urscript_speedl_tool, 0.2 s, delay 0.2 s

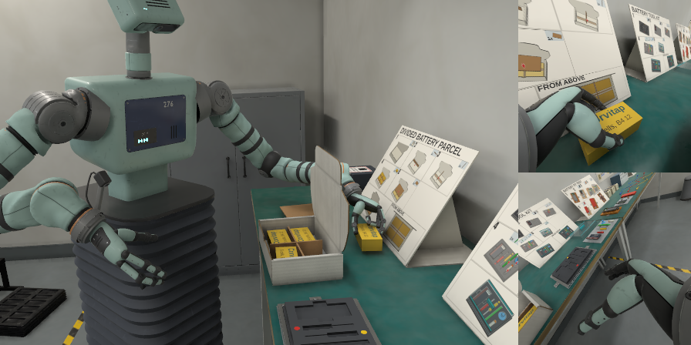R -200 327 700, 75 47 46, 31 36 -88, 81, tips 13 -10 103, 18 89 104, 3 90 105. L 266 424 1007, -19 68 -71, -96 0 26, 31, tips 12 -8 105, 12 -66 105, 6 -37 57. Base. Camera 463, -1 25 97, 100 4 0

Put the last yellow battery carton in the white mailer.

speedl(in_tool([0.000, 0.000, 0.000, 0.00, 0.00, 0.00]), a=5) # right
rq_move(0) # right
set_thumb([0.000, 0.000, 0.000]) # right
set_index([0.000, 0.000, 0.000]) # right
set_middle([0.000, 0.000, 0.000]) # right
speedl(in_tool([0.172, 0.004, -0.149, 0.12, 0.01, -0.06]), a=5) # left
rq_move(202) # left
set_thumb([0.000, 0.000, 0.000]) # left
set_index([0.000, 0.000, 0.000]) # left
set_middle([0.000, 0.000, -0.007]) # left
set_base([0.000, 0.000, 0.00])
